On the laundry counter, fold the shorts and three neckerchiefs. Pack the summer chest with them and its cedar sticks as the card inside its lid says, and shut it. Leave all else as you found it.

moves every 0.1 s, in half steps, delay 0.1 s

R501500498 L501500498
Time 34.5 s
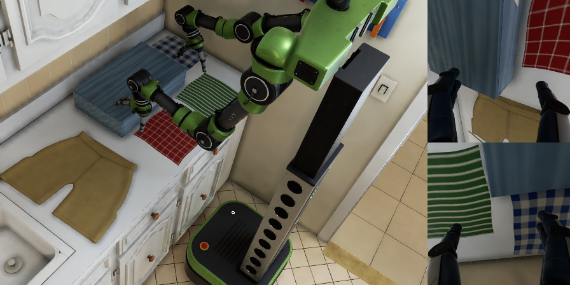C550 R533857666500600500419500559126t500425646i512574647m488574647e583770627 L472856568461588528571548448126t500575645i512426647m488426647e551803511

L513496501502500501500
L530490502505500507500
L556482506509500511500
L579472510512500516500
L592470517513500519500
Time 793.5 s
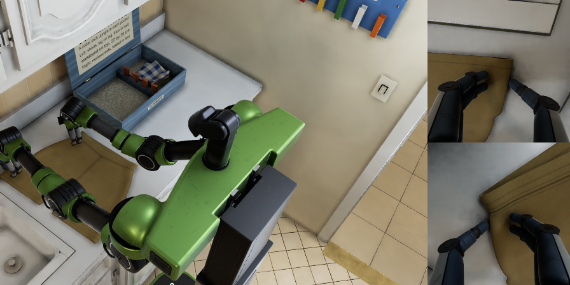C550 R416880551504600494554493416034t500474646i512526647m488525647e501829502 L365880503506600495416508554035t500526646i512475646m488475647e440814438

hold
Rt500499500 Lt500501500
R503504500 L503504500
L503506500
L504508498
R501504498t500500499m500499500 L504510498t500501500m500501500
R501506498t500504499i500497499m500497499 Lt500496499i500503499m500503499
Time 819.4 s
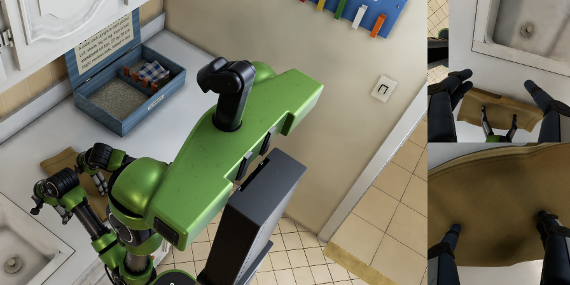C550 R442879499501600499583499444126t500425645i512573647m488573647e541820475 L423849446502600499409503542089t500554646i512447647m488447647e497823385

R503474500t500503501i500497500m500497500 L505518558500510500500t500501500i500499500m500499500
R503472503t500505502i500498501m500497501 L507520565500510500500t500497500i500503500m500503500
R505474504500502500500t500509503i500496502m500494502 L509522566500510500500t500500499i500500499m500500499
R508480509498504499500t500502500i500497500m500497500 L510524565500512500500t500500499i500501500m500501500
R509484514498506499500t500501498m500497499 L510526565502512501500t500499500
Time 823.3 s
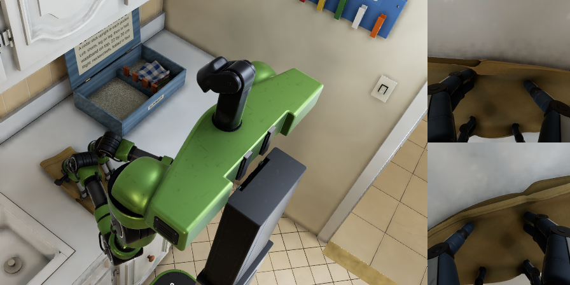C550 R450879513502600498575498434085t500448646i512550647m488550646e545821477 L431879490502600498423502563085t500552645i512450647m488449647e486820405

L501510498
R501506498t500503500i500498500m500498500 L501512498t500496500i500502500m500502500
Rt500508500i500494500m500494500 Lt500491500i500506500m500506500
R501506498t500513500i500490500m500490500 Lt500486500i500510500m500510500
R501508498t500514500i500489500m500489500
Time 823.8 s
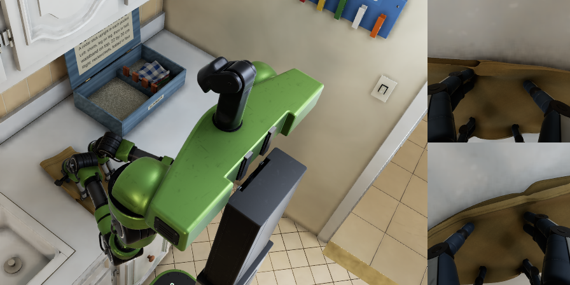C550 R450880513501600499575498434080t500451645i512548646m488548646e544821477 L431880490501600499423502563081t500549645i512451646m488451646e486820405

Rt500510500 Lt500491500i500508500m500508500
Ri500493500m500493500 Lt500494500i500506500m500506500
R504506498i500496500m500496500 Lt500497500i500504500m500504500
Rt500499500i500501500m500501500 L503508497t500501500i500500501m500500501
Rt500494500i500506500m500506500 Lt500505501i500496500m500496500
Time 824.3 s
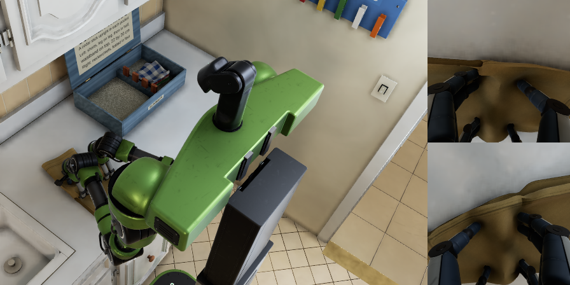C550 R450880513501600499576498434061t500460645i512539647m488539646e545821477 L430880490501600499423502563065t500541645i512458646m488459646e486820405

Rt500492500i500508500m500508500 Lt500507501i500495500m500495500
Rt500492500i500508500m500508500 Lt500507501i500495500m500494500
Rt500493500i500506500m500506500 Lt500507500i500495500m500495500
Rt500495500i500504500m500504500 Lt500506500
Ri500503500m500503500 Li500497500m500497500
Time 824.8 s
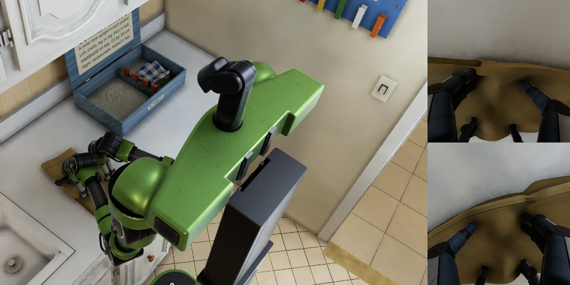C550 R450880513501600499576498434077t500452645i512547647m488547646e545821477 L431880490501600499423502563077t500547645i512453646m488453647e486820405

R500508500t500503500i500498500m500498500 L501510498t500497500i500502500m500502500
Rt500510500i500493500m500493500 Lt500491500i500507500m500506500
Rt500515500i500489500m500489500 Lt500486499i500511500m500510500
Rt500515500i500489500m500489500 Lt500485499i500511500m500511500
Rt500513499i500490500m500490500 Lt500487499i500510500m500510500
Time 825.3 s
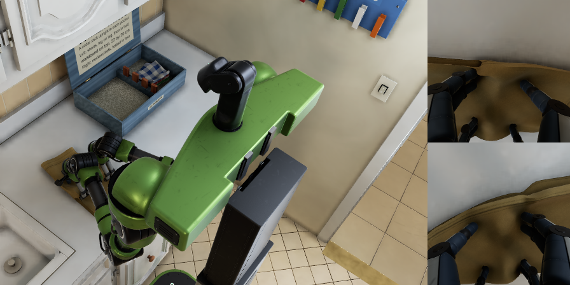C550 R449880513501600499576498434065t500459645i512542646m488542646e544821477 L431880490501600499423502563066t500541645i512458646m488458646e486820405

Ri500492499m500492499 Li500508500m500508500
Rt500504500 Lt500496500i500505500m500505500
Rt500497501i500500501m500500501 Lt500502501i500501500m500501500
R503506500t500492501i500505501m500505501 Lt500508501i500496500m500496500
Rt500490501i500506501m500506501 Lt500509501i500495500m500495500
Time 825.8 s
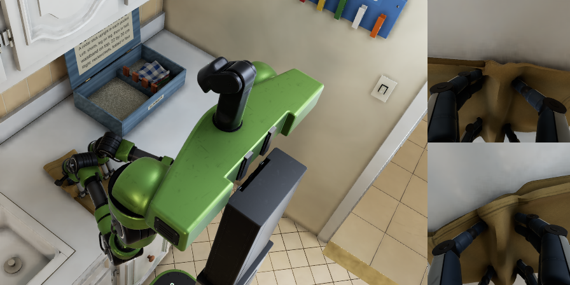C550 R450880513501600498576498434051t500467645i512536647m488536647e544821477 L431880490502600499423502563053t500534644i512464646m488464646e486820405

Rt500490501i500506500m500506500 Lt500510501i500494500m500495500
Rt500491501i500506500m500506500 Lt500508501m500495500
Lt500507501i500496501
Rt500494500 Lt500506501i500497501m500497501
Rt500503500i500498500m500498500 Lt500498500i500502500m500502500
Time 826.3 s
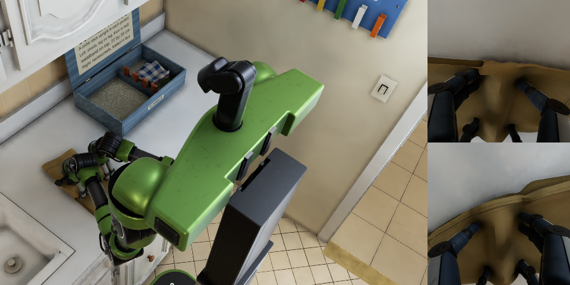C550 R450880513501600499576498434068t500456645i512542647m488542647e545821477 L431880490501600499423502563067t500543645i512458647m488458646e486820405

Rt500509499i500493500m500493500 Lt500491500i500507500m500507500
Rt500514498i500489499m500489499 Lt500486498i500510499m500511499
Rt500514498i500490499m500490499 L503508497t500486498i500510499m500510499
Rt500512499i500490499m500490499 L503508497t500488498i500510499m500510499
L503508497t500493500
R501506498t500503500i500496500m500496500 L501508498t500497500m500504500
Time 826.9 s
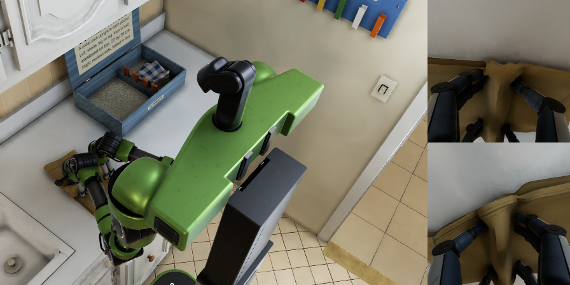C550 R450880513502600498575498434042t500472644i512531646m488531646e545821477 L431880490502600499423502563043t500528643i512469646m488469645e486820405

Rt500497501i500501500m500501500 Lt500503502i500500501m500499501
Rt500492502i500505501m500505501 Lt500507502i500496501m500495501
Rt500491502i500506501m500506501 Lt500509502i500495501m500495501
Rt500491502i500506501m500506501 L501510498t500509501i500494501m500494501
Rt500491501i500505501m500505501 Lt500509501i500495501m500495501
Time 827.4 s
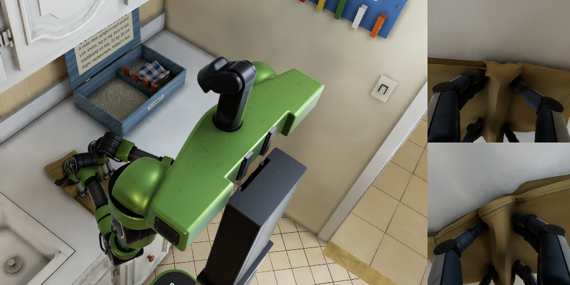C550 R450880513502600498575498434048t500468645i512533646m488533646e544821477 L431880490501600499423502563048t500532645i512467646m488467646e486820405

Lt500508501i500496501m500496501
Rt500493501 Lt500507501i500496501m500496501
Rt500503500i500498500m500498500 Lt500498500i500502500m500502500
Rt500509499i500494499m500494499 L501510498t500492499i500506499m500506499
Rt500514497i500490498m500490498 Lt500487498i500509498m500509498
Rt500514497i500490498m500490498 Lt500487497i500510498m500509498
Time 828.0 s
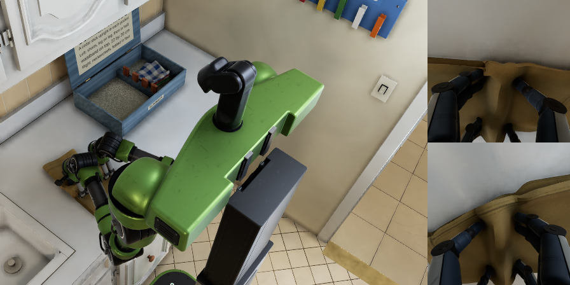C550 R450880513501600499576498434048t500467645i512533646m488533646e545821477 L431880490501600499423502563049t500533645i512467646m488467646e486820405

Rt500511498i500491499m500491499 L503508497t500489498i500509499m500509499
Rt500505500i500495500m500495500 L503508497t500494500m500506500
Rt500501501 Lt500498501i500503501m500503501
Ri500499501m500499501 L501510498t500500502
R501508498t500499502 Lt500501501
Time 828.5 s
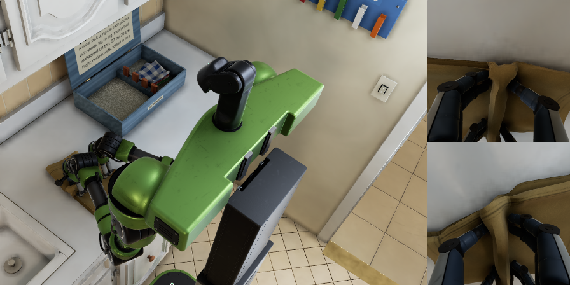C550 R450880513502600498575498434028t500478644i512524646m488524646e544821477 L431880490502600499423502563029t500522644i512476646m488476646e486820405

Rt500498502i500500501m500500501 Lt500501501
Rt500498501 Lt500502501i500500501
R502508501t500495501i500502501m500502501 Lt500504502i500498501m500498501
Rt500492501i500504500m500504500 Lt500507502i500496501m500496501
Rt500492501i500505500m500505500 L501510498t500508502i500495501m500495501
Rt500492501i500505500m500506500 Lt500509501i500495501m500495501
R501508498t500493501i500505501m500505501 Lt500509501i500495501m500495501
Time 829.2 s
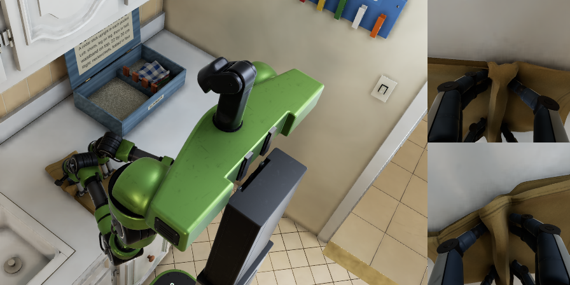C550 R450880513502600498576498434036t500473644i512527646m488527646e544821477 L431880490501600499423502563036t500526645i512473646m488473646e486820405

Rt500493501i500504501m500504501 Lt500508501i500495501m500495501
Rt500493501i500504501 Lt500507501
Rt500500501i500499500m500499500 Lt500498500i500501500m500502500
R503508500t500507499i500495499m500495499 Lt500492499i500506499m500506499
Rt500512497i500491498m500492498 Lt500488497i500510498m500510498
R503508500t500512497i500491498m500492498 Lt500488497
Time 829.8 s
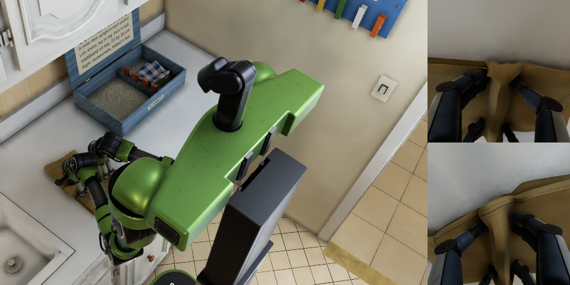C550 R450880513501600499576498434037t500472645i512527646m488527646e545821477 L431880490501600499423502563036t500527645i512473646m488474646e486820405

Rt500510498i500492499m500493499 Lt500490498i500508499m500508499
Rm500494499 Lt500495500
Rt500503500m500496500 Lt500499501i500503500m500503500
R500506500t500500502i500498501m500498501 Li500501501m500501501
R500508500t500498502i500500501m500500501 L500510497t500502501i500500501m500500501
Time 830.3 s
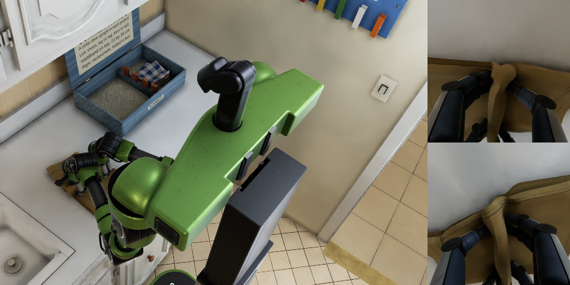C550 R450880513502600498575497434018t500484643i512519645m488519645e544821477 L431880490502600498423502563020t500518643i512481645m488481645e486820405

Rt500497502m500501501
Ri500500501m500500501 Lt500503502i500499501m500499501
Rm500501501
R500506500i500501501
Rt500495502i500502501m500502501 Lt500504501i500498501m500498501
Rt500493502i500504501m500504501 Lt500506502i500496501m500496501
R501508498t500493502i500504501
Rt500493502i500504501m500504501 Lt500506502i500496501m500495501
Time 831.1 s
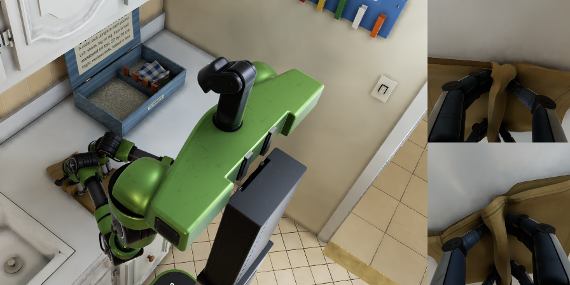C550 R450880513502600498575498434023t500480644i512521646m488521646e544821477 L431880490502600499423502563023t500520644i512479646m488479646e486820405

Rt500493502i500504501m500504501 L503510497t500507501i500495501
R503508500t500495502i500502501m500502501 Lt500505501i500498501m500498501
Lt500505501
R502508501t500501500i500499500m500499500 Lt500500501m500500501
Rt500506498i500495499m500496499 Lt500495499i500503499m500504499
Rt500510497i500492498m500492498 Lt500490497i500507498m500507498
Rt500511497i500491498m500491498 Lt500489497i500508498m500509498
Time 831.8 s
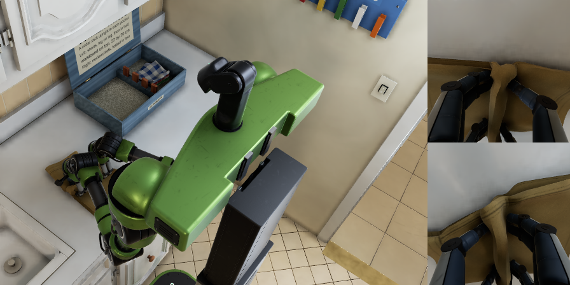C550 R450880513502600498576498434022t500481644i512520646m488521646e544821477 L431880490502600499423502563024t500520644i512479646m488480646e486820405

R501506498 Li500507498m500507498
Rt500506499i500494499m500494499 Lt500494499i500506499m500506499
R501506498t500505499i500495499m500495499 L500510497t500495499i500505499m500505499
Ri500495499m500495499 Lt500495499i500505500
Rt500505498i500495499m500495499 Lm500505499
R503508500 Lt500495498i500505499
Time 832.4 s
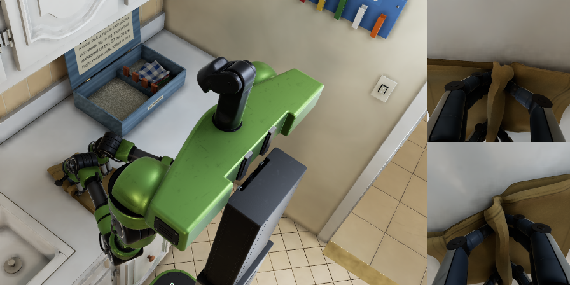C550 R450880513502600498576498434005t500489643i512512645m488513645e544821477 L431880490502600499423502563008t500512643i512486645m488487645e486820405

Rt500504499i500496499m500497499 Lm500505499
Rt500503500i500497500m500498500 Li500505499
Rt500505499i500496499m500496499 L501510498
Rt500506498i500495499m500495499
Ri500494498
Rt500506497 Lt500495499m500505499
Rm500494498
hold
Lt500494498i500505499
Lm500506499
hold
Lt500494498
Li500505499
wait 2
R502506501 L500510497i500506498
L500508497
R502502501 L500506497m500506498
R503500500m500495499 L501502498t500493498
R503494500 L501496498
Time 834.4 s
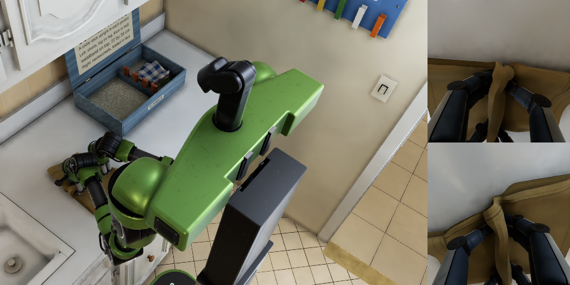C550 R450880513502600498575497434005t500489643i512511645m488512645e544821477 L431880490502600499423502563007t500512643i512488645m488487645e486820405

R501488498 L501490498
R501478498 L500482497
R501472498 L501474496t500493497
R501466498 L503468497m500507498
R503466500 L501466498
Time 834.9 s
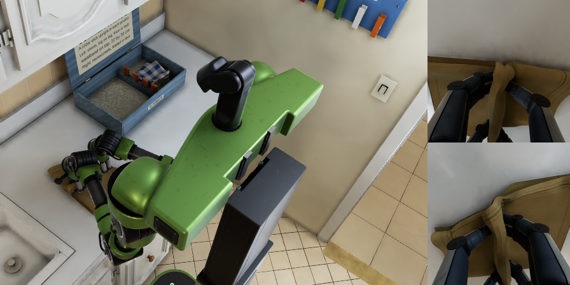C550 R450875513502600498575497434004t500489643i512511645m488512645e545821477 L431875490502600499423502563007t500511644i512488645m488487645e486820405

R503470500 L501472498
R502480501 L500478500
R501488498 L501488498
hold
hold
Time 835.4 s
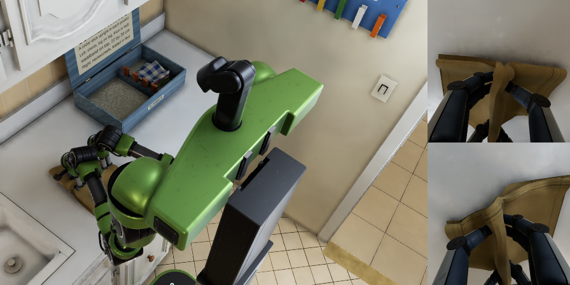C550 R450870513502600498575497434004t500489643i512511645m488512645e544821477 L431871490502600498423502563007t500511644i512488645m488488646e486820405

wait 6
R503492500 L501492498
R503482500502502501500 L501480498
R501466498 L501466498502502501500
R501456498503502503500 L501454498503502503500
R501448498505500504500 L503448497503500505500
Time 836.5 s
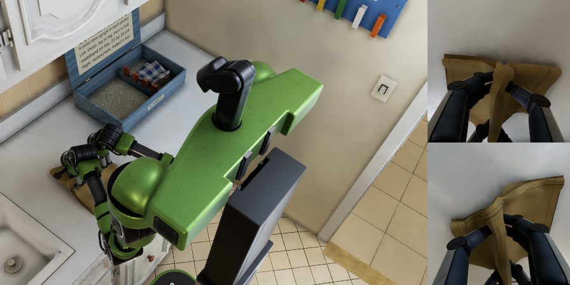C550 R450867513501600499575498434004t500489643i512511645m488511645e544821477 L431867490502600499423502564007t500511644i512488645m488488646e486820405

R501446498505500504500 L503446497503500505500
R501446498505500504500 L503446497
R503446500503502503500 L501446498503500503500
R503448500502502504500 L501446498505500504500
R500448500503502505500 L501448498
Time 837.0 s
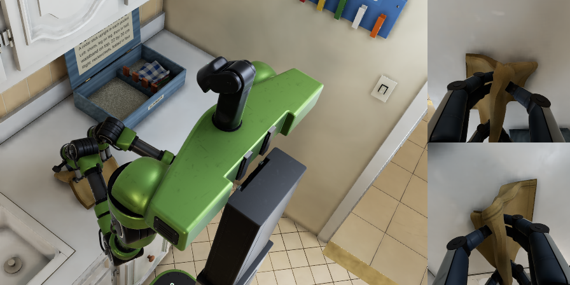C550 R450855513498600502574502433004t500489643i512511645m488511645e544821477 L431855490498600501423498564006t500511644i512488645m488488645e487820405

R501446498 L501448498503500505500
R501446498506500505500 L501446498503500505500
R501446498506500505500 L501446498505500507500i500506499
R500446500508500507500 L501446498505500507500
R498446499508502507500 L500448497506500508500t500492497
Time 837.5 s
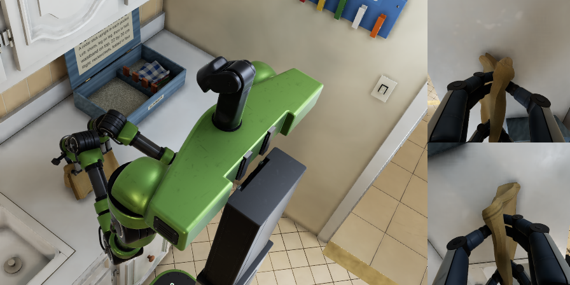C550 R449843513494600505574508433004t500489643i512511645m488511645e543821477 L431843490494600505423493564006t500511644i512488645m488488645e486820406

R498446499508502507500 L500446497506500508500i500506498
R500448497506502508500 L500448497506500508500
R498448499505500507500 L500446497506500508500m500507498
R498448499508500507500 L497448497506500508500i500506498
R496446499508500507500 L497446497506500508500
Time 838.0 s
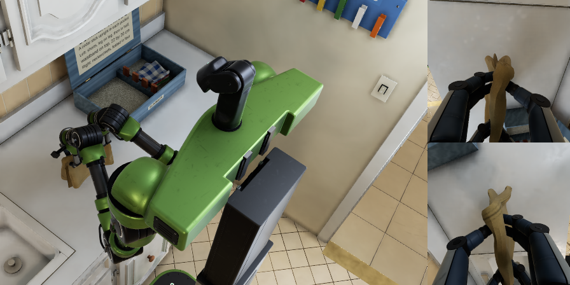C550 R448831513489599510573515433004t500489643i512511645m488511645e540820477 L430831490488599509424485563006t500512644i512488645m488488646e486819407

R496446499508502507500 L497446497506500508500
R496446499506502508500 L497446497508500507500
R497448497506500508500 L497446497506500505500
R497448497508500507500 L495450496505500507500
R497456497506500505500 L497456497505500507500i500506498
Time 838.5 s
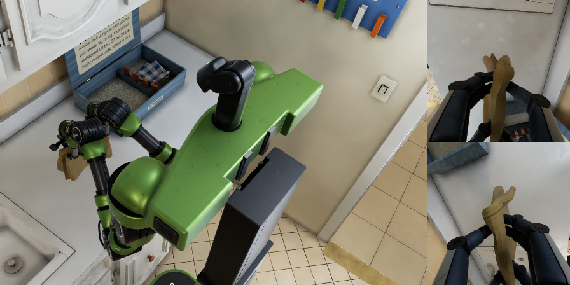C550 R447819513483597515571522434004t500489643i512511645m488511645e537819478 L429819490483598514425478562006t500512644i512489645m488488646e485818409

R498466499 L497466497
R498482499 L498480499503500503500
R500492500502500501500
R501498498
hold
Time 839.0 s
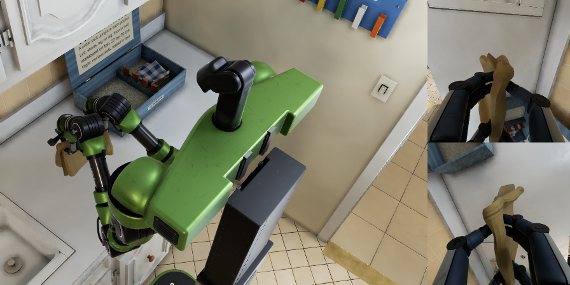C550 R446813513482597517571525434004t500489643i512511645m488511645e534818478 L428814490481597516426475562006t500512644i512489645m488488646e484818411

hold
hold
hold
L503500497
hold
